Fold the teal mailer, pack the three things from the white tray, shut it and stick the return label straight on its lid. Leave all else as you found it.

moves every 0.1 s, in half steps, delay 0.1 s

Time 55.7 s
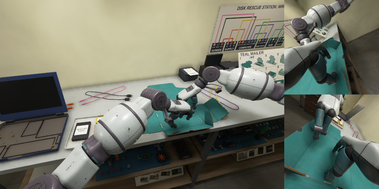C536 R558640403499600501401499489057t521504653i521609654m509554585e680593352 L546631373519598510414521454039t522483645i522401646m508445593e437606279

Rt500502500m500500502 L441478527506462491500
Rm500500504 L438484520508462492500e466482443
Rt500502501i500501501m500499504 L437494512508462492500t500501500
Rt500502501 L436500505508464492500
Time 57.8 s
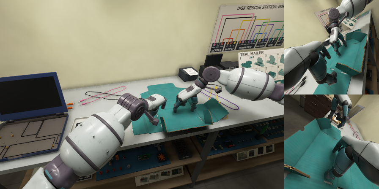C536 R558640403499600501401499489057t521504653i520609654m508554591e680593352 L518623381520594528444534425037t523482643i523403644m508445593e426601259

L460492578495536503500t501496494i501504495
L464504571495536505500t500499501i500501500
L468516564494536507500t501493500i501507499m500500498e540502573
L472522557496536507500t500499498i500501499m500500501e541498571
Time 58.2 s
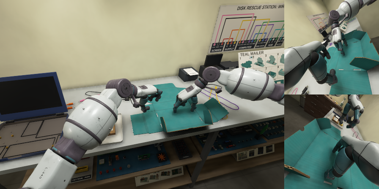C536 R557640403499600501401499489057t521504653i520609654m508554591e680593352 L510620395523595520426531440029t524476635i524408636m508445593e433603273

L473526553496536507500t500498500i500502499m500501500
L476532551496536507500t500501498i500497500m500500501
L476534551496536507500i500499500
L477542548495534509500
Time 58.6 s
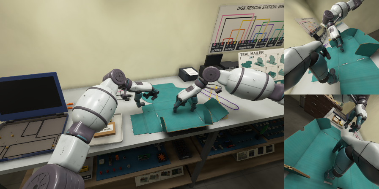C536 R557640403499600501401499489057t521504653i520609654m508554591e680593352 L505623404523597512412526461026t524474635i525410636m508446593e442603287

L481560540496528507500
L487578532496520505500
L494582521e524516519
L498570514
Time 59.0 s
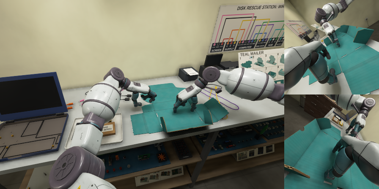C536 R557640403499600501401499489057t521504653i520609654m508554591e680593352 L502633411522597505405523480026t524474634i525410635m508446593e453604300

R503562503 L498552508499500504500
L500542506
L508526508
L518520511t500501500
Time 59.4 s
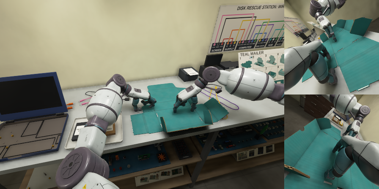C536 R557640403499600501401499489057t521504653i520609654m509554591e680593352 L502643411520598505404521481026t524474633i525410635m508446593e454607300

L523520513t500501501
L525520513499500498500
L523522513
L520520512
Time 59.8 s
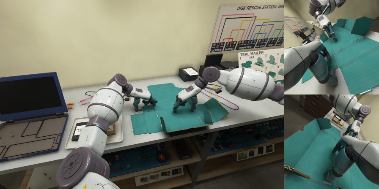C536 R557640402499600501401499489058t521503653i520608654m509554591e680593352 L503643412519598505404520480029t524477633i525410635m508446593e455607301

L518510511t500497500
L518496509500502494500t500496499
L520484510500502492500t499494498e499494502
L522472510500500492500
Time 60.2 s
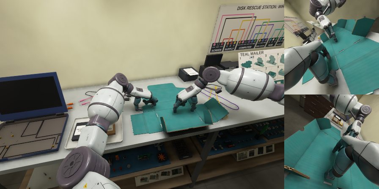C536 R557640402499600501401499489058t521503653i520608654m508554591e680593352 L504642412520598505404520480032t525480636i525410635m508446593e455607301

L530462512501500490500t499491495
L541458515501502490500t499490495
L557462520500502492500t500489495
L569472521t500491497
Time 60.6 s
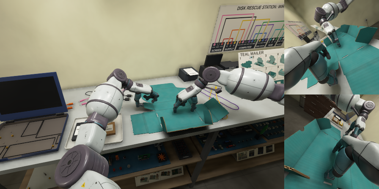C536 R557640402499600501401499489058t521503653i520607654m508554591e680593352 L507632412525597506405525480029t524477633i525410635m508446593e455604302

L573490522t500495499e521496522
Re493504502 L570500523t500498501e523498521
L568512523t501502502e525504521
L567522522t500503503e528510520
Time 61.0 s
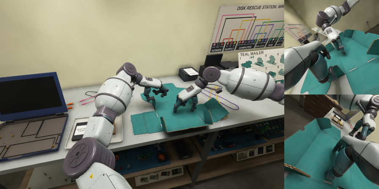C536 R558640403499600501401499489056t521505653i520610654m508554591e680593352 L521625415526596506405526481020t524468629i525410635m508446593e459602307

L561538521t500504503e526516518
L555550519t500505503e524522511
L541564517t500505502e521528508
L529568514e518530503
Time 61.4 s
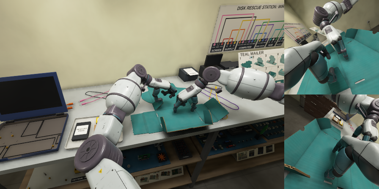C536 R558640403499600501401499489057t521504653i520609654m508554591e680592352 L534630418526596506406527481023t524471633i525410635m508446593e465605310

L513550512t500503501e510522501
L504518509e501506498
L492478506t500502500e492486498
L482450503e488474499
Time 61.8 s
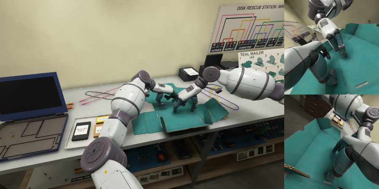C536 R558640403499600501401499489057t521504653i520609654m508554591e680592352 L538638419526596506406527481027t524475634i525410635m508446593e467609311

L466438501e483468495
L451450499t500499500e478472490
L435464497e473476484
L429480495498500501500e472480482
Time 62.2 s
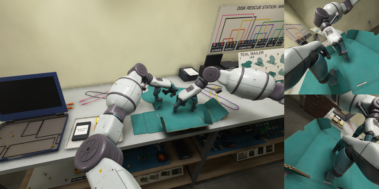C536 R558640403499600501401499489057t521504653i520609654m508554591e680592352 L532626417526596506406527481028t524476634i525410635m508446593e464603310

L423506493495500511500e473478484
L427530495494500521500
L452548499493500525500
L482554505494500523500
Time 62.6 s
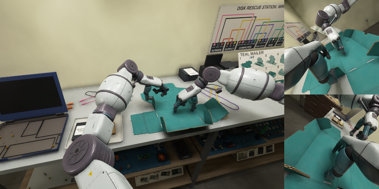C536 R558640403499600501401499489057t521504653i520609654m508554591e680592352 L517625414519598505404520480027t524475634i525410635m508446593e458599306

L498542508
L500522508496500505500
hold
hold
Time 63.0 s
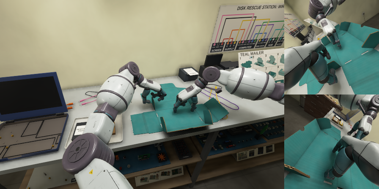C536 R558640403499600501401499489057t521504653i520609654m508554591e680592352 L515631414509600502402509480027t524475634i525410635m508446593e459599307

hold
hold
L497510510
L499512510
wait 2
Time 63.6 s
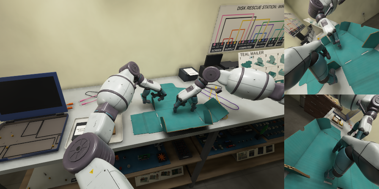C536 R558640403499600501401499489057t521504653i520609654m508554591e680592352 L515631414509600502402509480027t524475634i525410635m508446593e459599307

hold
L497514512499502502500t500498500i500502500
L495520517499502504500t500494500i500505500
L497522520498502506500
L497522520498502506500i501505500
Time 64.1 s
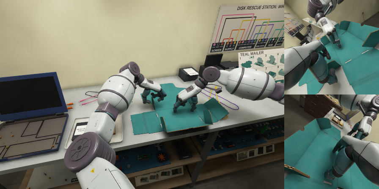C536 R558640403499600501401499489057t521504653i520609654m508554591e680592352 L515632415508600502402508481024t524473634i525412635m508446593e460599308

L499522520498502506500i501505500
L497522520t500498500i501505500
L497522520497502503500t500498500i500505500
L495522519498502506500t500497500i500505500
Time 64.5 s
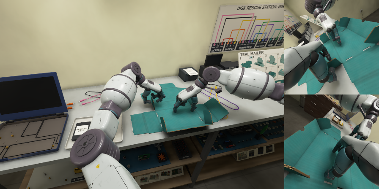C536 R558640403499600501401499489057t521504653i520609654m508554591e680592352 L514635418504600501402504482016t524469634i526418636m508446593e463598311

L499520520498502506500t500496500i500505500
L497520520i501505500
L498516516499500504500t500496500i501505500
L497514510499498502500i501505500
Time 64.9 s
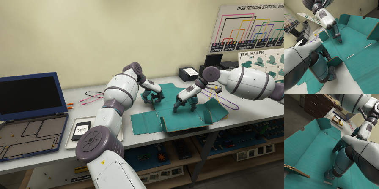C536 R558640403499600501401499489057t521504653i520609654m508554591e680592352 L514637420501600500401501483010t524465634i526424636m508446593e466598313

L500508508t500496499i500505500
L498510508500498500500t500496499i500505500
L500508508500498500500t500496500i501505500
L498506506500496500500t500496500i501505500
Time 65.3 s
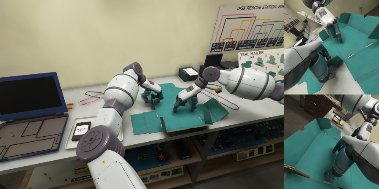C536 R558640403499600501401499489057t521504653i520609654m508554591e680592352 L514638420500600501402500482002t524461633i527430636m508446593e466598313

L501498496506498502500t500495500e474494481
L502488486514500502500t500498499i500502499
L504480472522500504500t501493496i501506496m500500497
L506480462526500505500t502487492i502511492m500501496
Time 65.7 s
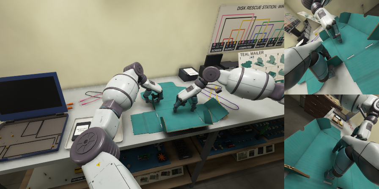C536 R558640403499600501401499489057t521504653i521609654m508554591e680592352 L515636419498600506402500481000t524458634i528435636m508445593e462597310

L509484453528500504500t503482490i503514490m500501496
L510492449528500504500m500500496
L509504444528500504500t505479490i502515491m500500496e438514425
L511516445526500503500m500500496e443512426
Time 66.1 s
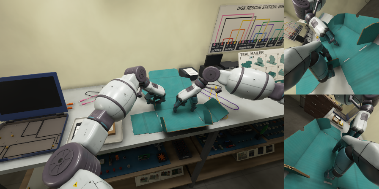C536 R558640403499600501401499488057t521504653i521609654m508554591e680592352 L516631410494597526402499480000t522457633i529438633m508445589e448599297

L510528457520498501500t505479489m500500496
L505536472514498502500i503515489m500500497
L501540488506496500500m500500497
L498542499
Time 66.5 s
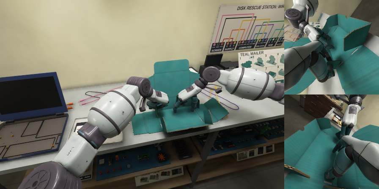C536 R558640402499600501401499489057t521504653i520609654m508554591e680592352 L518633401491591542402500479000t522457634i528438635m508442584e439601285

L496538505m500501498
hold
hold
Li503515490m500502499
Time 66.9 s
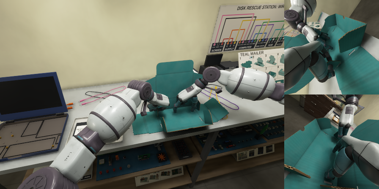C536 R558640402499600501401499489057t520504653i520609654m508554591e680592352 L519634399490590543402500478000t523457633i529438634m508441580e438603283

L495532511
L500532506500498500500
L506532502502498501500
L506532502504498501500
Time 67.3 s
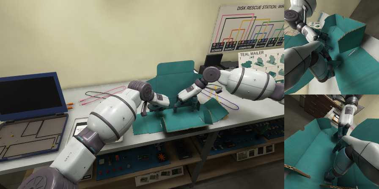C536 R558640402499600501401499489057t520504653i520609654m508554591e680592352 L519635399490589544402500478000t523457633i528438634m509442578e438603282

L501530504502498501500
L498528506502498501500
L498528506502498501500
hold
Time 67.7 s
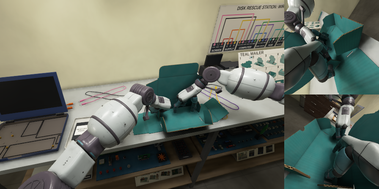C536 R558640402499600501401499489057t520504653i520609654m508554591e680592352 L520636398489587547403500476000t523457633i528438634m509443578e437604280

hold
hold
L500528508500500500500
R501558504 L500528508502498501500
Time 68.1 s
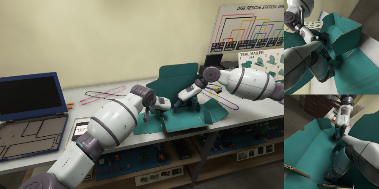C536 R558640402499600501401499489057t520504653i520609654m508554591e680592352 L520636398488587548403500476000t523456633i528438634m509443578e437604279

R501532502 L500530508503496503500
R500500500 L500532508503496503500
R499456496e494462507 L498532506504498501500
R498416485502500492500t501499500i502501500m500500502e498444506 L498530506504500501500
